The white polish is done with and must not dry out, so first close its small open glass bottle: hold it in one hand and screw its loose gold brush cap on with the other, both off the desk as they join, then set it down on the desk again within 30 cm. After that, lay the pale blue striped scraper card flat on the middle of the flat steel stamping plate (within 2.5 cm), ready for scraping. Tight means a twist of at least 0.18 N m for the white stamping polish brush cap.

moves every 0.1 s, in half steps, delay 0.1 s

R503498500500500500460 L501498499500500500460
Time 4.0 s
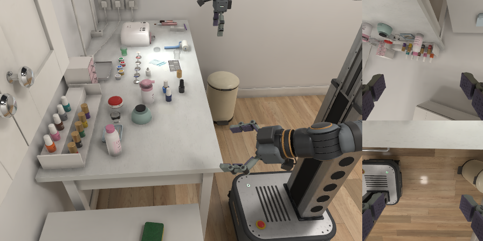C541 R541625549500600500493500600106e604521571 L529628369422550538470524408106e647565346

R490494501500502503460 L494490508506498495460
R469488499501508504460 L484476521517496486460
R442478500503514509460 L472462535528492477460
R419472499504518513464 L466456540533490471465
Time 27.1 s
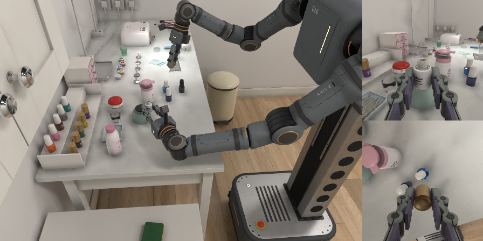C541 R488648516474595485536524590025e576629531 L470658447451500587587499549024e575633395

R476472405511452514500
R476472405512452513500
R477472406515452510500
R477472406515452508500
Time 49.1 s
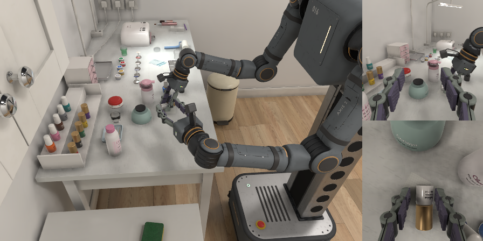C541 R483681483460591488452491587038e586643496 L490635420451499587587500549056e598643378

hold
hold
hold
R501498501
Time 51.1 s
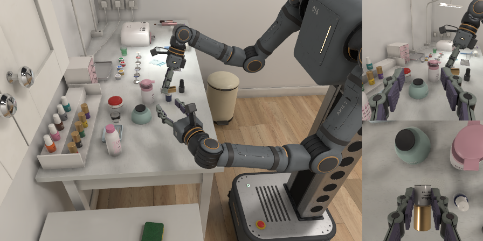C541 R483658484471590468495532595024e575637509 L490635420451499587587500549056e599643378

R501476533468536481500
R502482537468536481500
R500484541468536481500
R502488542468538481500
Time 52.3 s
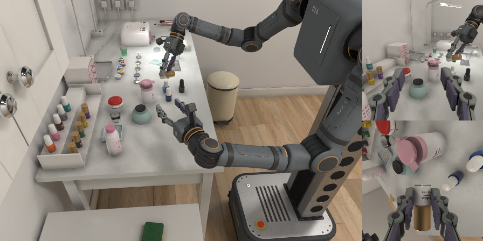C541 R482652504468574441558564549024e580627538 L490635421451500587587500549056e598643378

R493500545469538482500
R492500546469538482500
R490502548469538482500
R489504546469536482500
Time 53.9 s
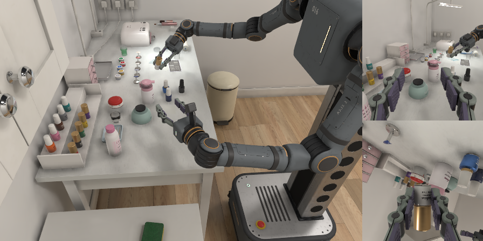C541 R473660533440547435580530447024e585622547 L490635421451500587587500549056e598643378

R493552510469538482500
R494560503469536482500
R497564500469536482500
R497564497476528487500
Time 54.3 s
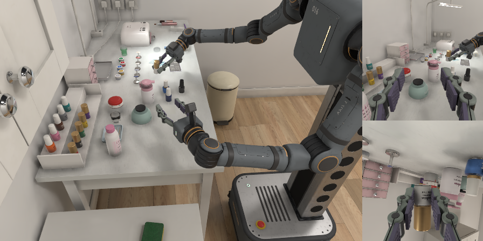C541 R472668535432542441569511428024e586626544 L490635421451500587587500549056e598643378

R500556497483520491500
R500538497492512494500
hold
hold
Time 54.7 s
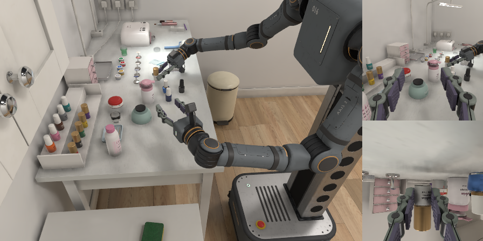C541 R471677535427541445561500420024e585628540 L490635421451500587587500549056e598643378

hold
hold
hold
hold
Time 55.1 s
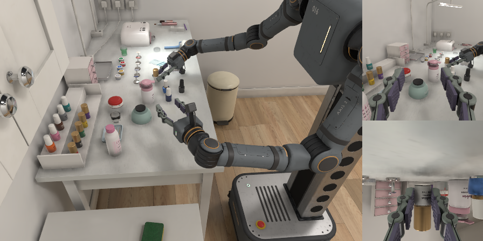C541 R471678535427541445560500420024e586628540 L490635421451500587587500549056e598643378

hold
hold
hold
R503498497
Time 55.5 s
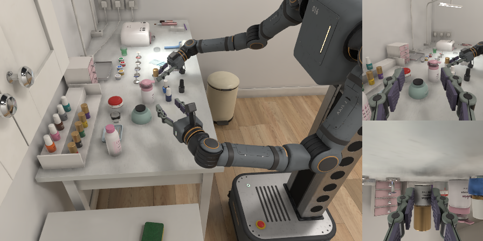C541 R471678535427541445560500420024e585628540 L490635421451500587587500549056e598643378

R503502497
R503508497
R501512499
R501512499
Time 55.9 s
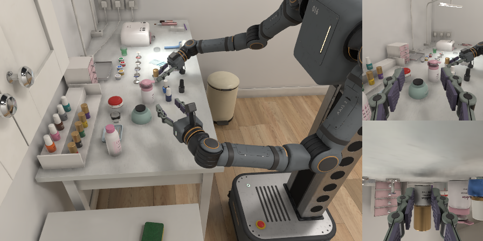C541 R471679535427541445560500420024e585628540 L490635421451500587587500549056e598643378

R501510499
R503508497
R503506497
R504508499
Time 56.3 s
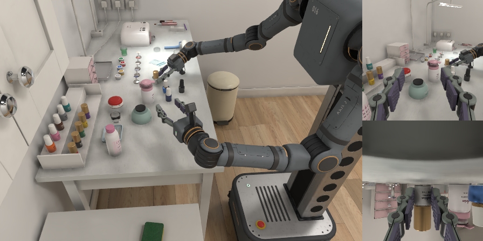C541 R471681535427541445560500420024e584628539 L490635421451500587587500549056e598643378

R503506500
R501506499
R501496499
hold
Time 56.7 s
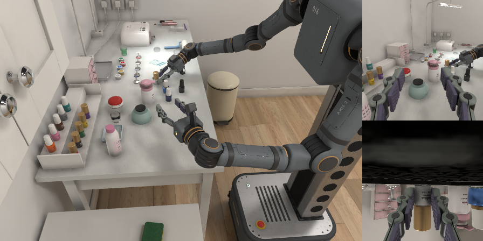C541 R471682535427541445560500420024e583628538 L490635421451500587587500549056e598643378

hold
hold
hold
hold
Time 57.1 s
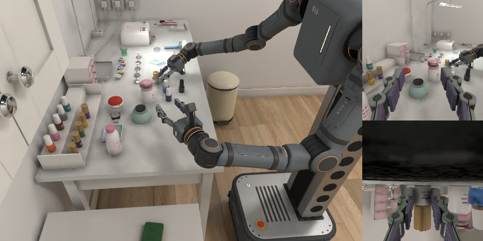C541 R471682535427541445560500420024e584629539 L490635421451500587587500549056e598643378

R503498500500500500524
hold
hold
hold
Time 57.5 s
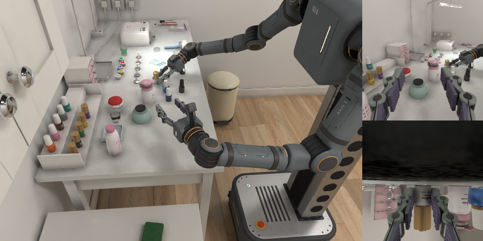C541 R471682535427541445560500420028e583628539 L490635421451500587587500549056e598643378

hold
hold
R504494499
R514482506
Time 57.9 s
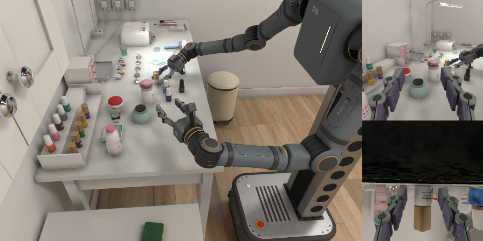C541 R471682535427541445560500420048e583628539 L490635421451500587587500549056e598643378

R528464518501498501500
R535444528508494503500
R532434533520486503500
R520436530528480504500
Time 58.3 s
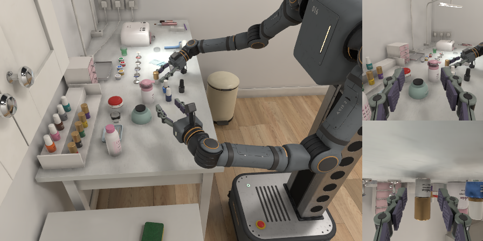C541 R475676538428542445561502421048e590626545 L490635421451500587587500549056e598643378

R506444527537474504500
R499452523540472504500
R494454522542472504500
R494456522541472505500
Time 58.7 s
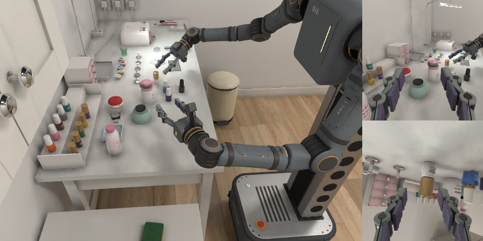C541 R476668543434551445571518432048e589621550 L490635421451500587587500549056e598643378

R494458522541472505474
R495464524541472505500
R494468525542472504500
R494472528542472504500
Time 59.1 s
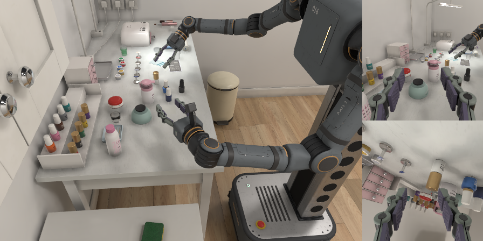C541 R475662547441562448580534450046e585618551 L490635421451500587587500549056e598643378

R495474530542472504500
R496478531542472504500
R498482532542472504500
R496486534542472504500
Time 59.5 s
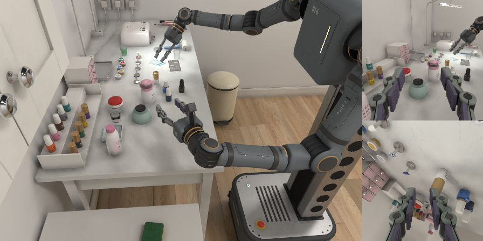C541 R473658552447572455585545473022e580615551 L490635421451500587587500549056e598643378

R495488535542472504500
R495490535542472504500
R495492535542472504500
R496494534541472505500
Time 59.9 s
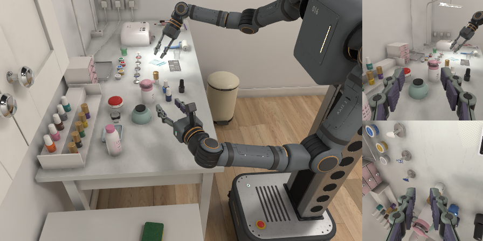C541 R472657558452581465586550497022e576613549 L490635421451500587587500549056e598643378

R496492534541472505500
R498492535542472504500
R496492537544472505500
R496492537544472505500
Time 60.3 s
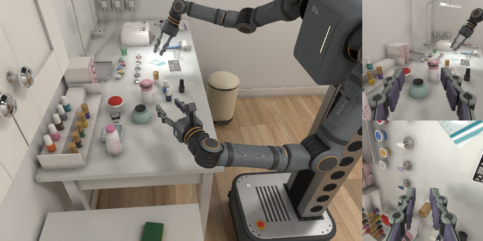C541 R471656564455586477583550523022e573612548 L490635421451500587587500549056e599643378

R496492537541472505500
R496490537542472504500
R496492537542474504500
R495492535544474505500
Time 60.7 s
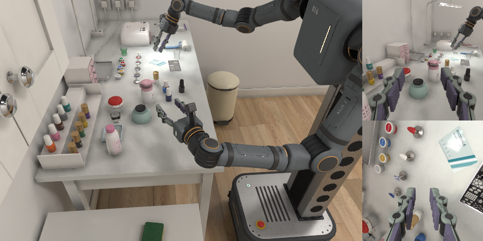C541 R470655570455589490577544547022e572612548 L490635421451500587587500549056e599643378

R495492535541472505500
R496492537542472504500
R495492538542472504500
R495492535542472504500
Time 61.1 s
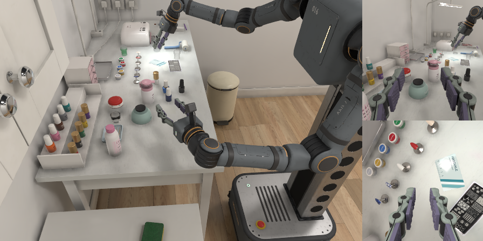C541 R469655576453588503567533567022e573613548 L490635421451500587587500549056e598643378

R495492535541472505500
R495490535541472505500
R496490537542472507500
R496490534541474505500
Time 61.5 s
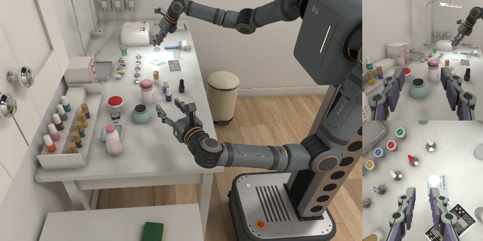C541 R468654582449585516554517582022e574613548 L490635421451500587587500549056e598643378

R496490531538476505500
R497492523528482504500
hold
hold
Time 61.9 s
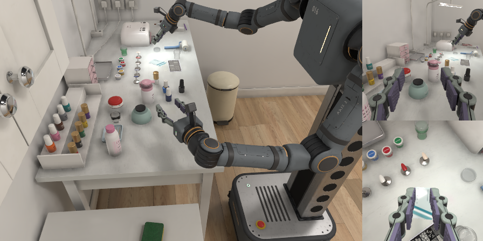C541 R467653587445580525543501590022e576614549 L490635421451500587587500549056e598643378

hold
hold
R504500499 L501500499
R504510499e496514496 L501512499e497512500
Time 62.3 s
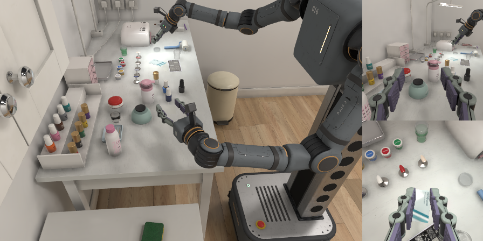C541 R467653588444579526542500591022e576614549 L490635421451500587587500549056e598643378

R503528497e496532496 L501528499e497530500
R503546497e495548494 L503548497e499546501
R501562499e495558494 L501562499e499554501
R501562499e495558494 L501564499e499556501
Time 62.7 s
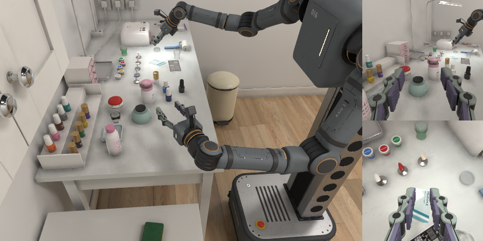C541 R467658588444579526542500591022e576620549 L490640421451500587587500549056e598649378

R501558499e496558496 L503560500e499556501
R503554497e496556496 L504554499e499556501
R504552499e496556496 L503552497e497554500
R504544499e496554498 L503544497e496554498
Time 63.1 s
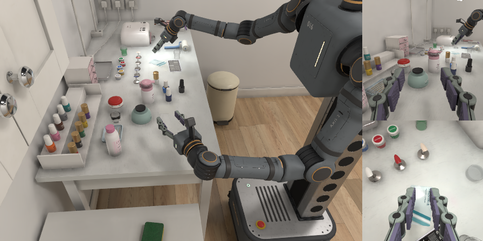C541 R467668588444579526542500591022e576630548 L490651421451500587587500549056e599658378

R503528497e496542501 L501530499e496544498
hold
R501500499
hold
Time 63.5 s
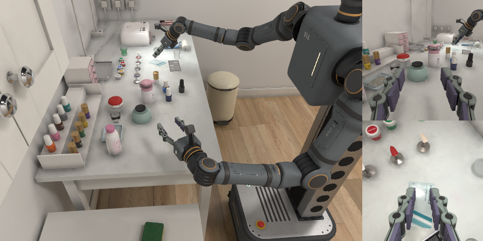C541 R467673587444579526542500591022e576635549 L490656421451500587587500549056e598664378

hold
hold
R490514504500502500500
R480528508
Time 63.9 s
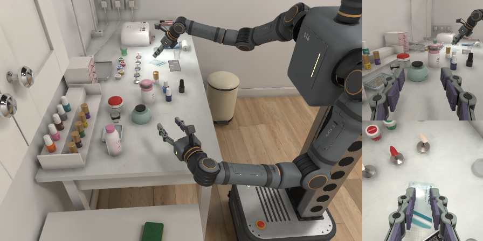C541 R467673588444579526542500591022e576635549 L490656421451500587587500549056e598663378

R471538511
R471536511
R479528506
R489520503
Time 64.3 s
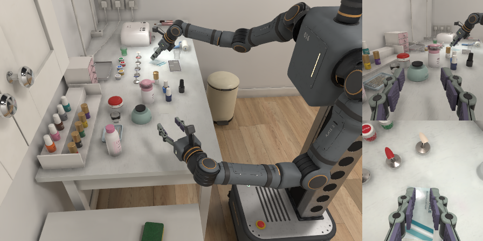C541 R462679590445579526543500590022e569634544 L490656421451500587587500549056e598664378

R496512498
hold
hold
hold
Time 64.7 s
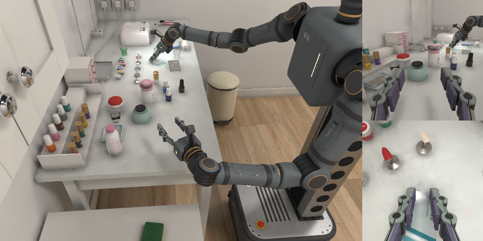C541 R461681590444579526543500590022e567634543 L490656421451500587587500549056e599664378

hold
hold
hold
R503500500
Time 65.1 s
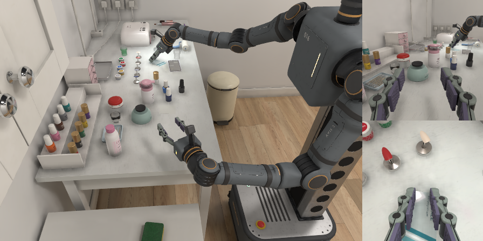C541 R461682590445579526543500590022e567634543 L490656421451500587587500549056e598664378

R496502498
R487502495
R476502492
R471502489
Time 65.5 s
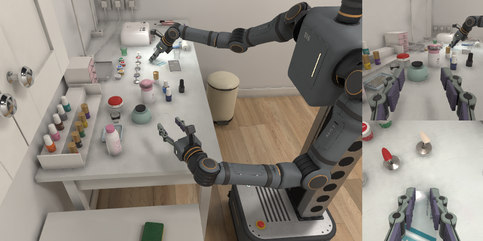C541 R460682590444579526543500590022e565632541 L490656421451500587587500549056e598663378

R468502489
R468502489
R473502489
hold
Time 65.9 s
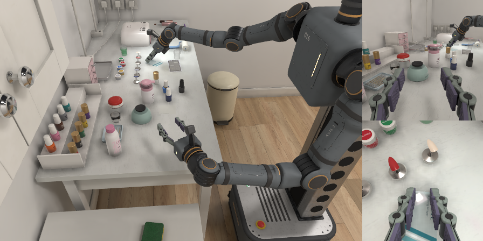C541 R455682589444579526543500590022e558628538 L490656421451500587587500549056e598663378

R493502496
hold
hold
hold
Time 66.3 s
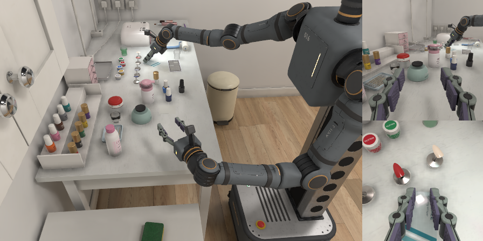C541 R453682588444579526543500590022e557626537 L490656421451499587587500549056e598664378

R502502496
R495502486503496503500
R487504474503492506500
R483504461501490504500
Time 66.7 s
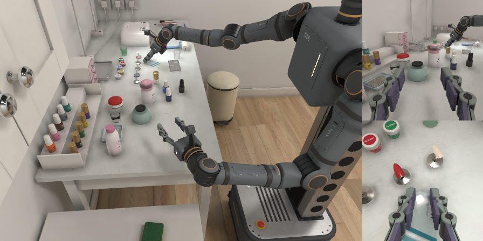C541 R452682587444578526542500591022e557627536 L490656421451500587587500549056e598664378

R484506457
R491506456499500496500
R500506456495508491500
R510506461492518486500
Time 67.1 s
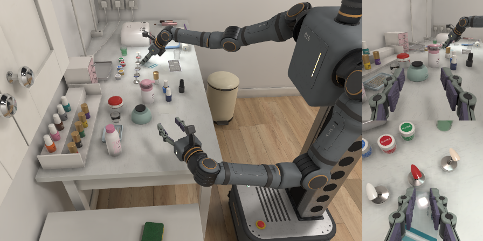C541 R450682581442578525539500592022e557629534 L490656421451499587587500549056e598663378

R518506467491528481500
R523508470489532480500
R528508468489530480500
R529508464488522481500
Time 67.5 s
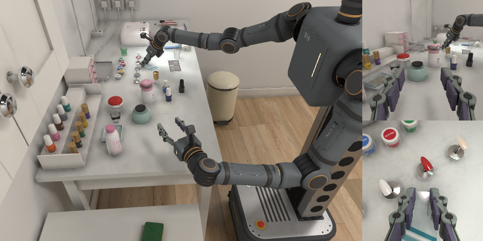C541 R452681576453583529552500586022e554628531 L490656421451499587587500549056e598663378

R528510457489512483500
R525510451489502486500
R527510444489494486500
R531510437489486486500
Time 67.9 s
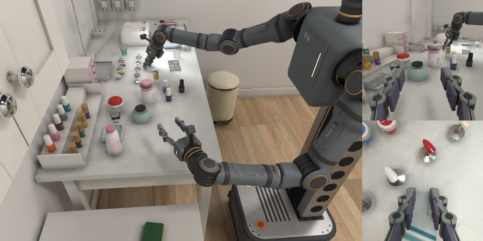C541 R455681570462588527557500582022e555631529 L490656421451499587587500549056e598663378

R539510436491482484500
R548510438492478486500
R555510442492478486500
R564508448492478486500
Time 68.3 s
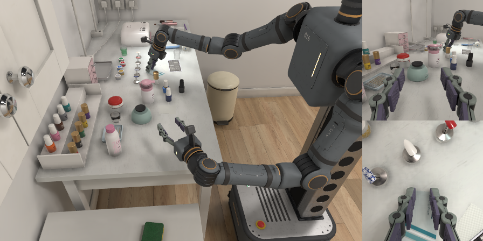C541 R461682561466592520549500587022e560637530 L490656421451499587587500549056e598663378

R569508454492478486500
R573508458493478484500
R575510462495478486500
R575508462495478486500
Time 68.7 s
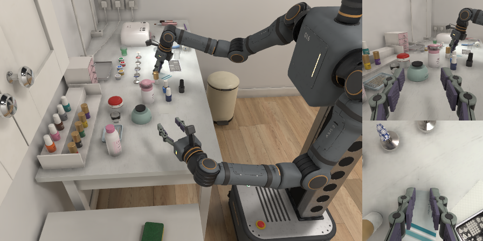C541 R471682553470594513538500592022e569642534 L490656421451499587587500549056e598663378

R575508462495476486500
R576508461496476484500
R573508461496476484500
R575508460495476483500
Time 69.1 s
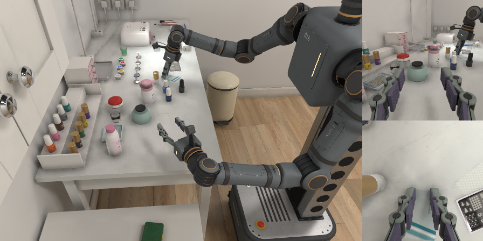C541 R482682547475596508526499596022e577645539 L490656421451499587587500549056e598663378

R573508458495474483500
R573508458498474483500
R573508458498474483500
R575506457498474483500
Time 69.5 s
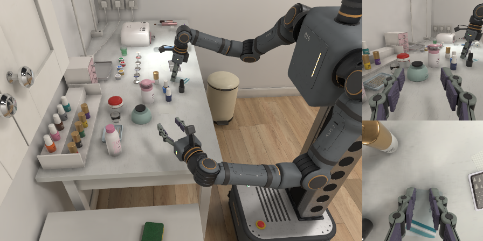C541 R493682541481598503513499599022e583646542 L490656421451499587587500549056e598663378

R575506457498474483500
R573506455499474484500
R573506455499474484500
R573506455500474483500
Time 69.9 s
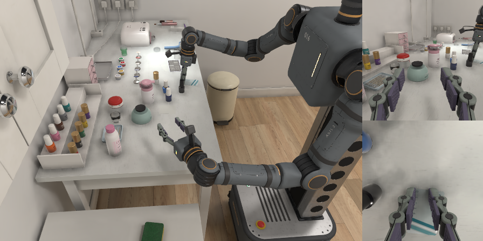C541 R504682534489599501499499600022e589647545 L490656421451499587587500549056e598663378

R571506455500474483500
R563504457500476486500
R552504462500480489500
R536504474500486492500
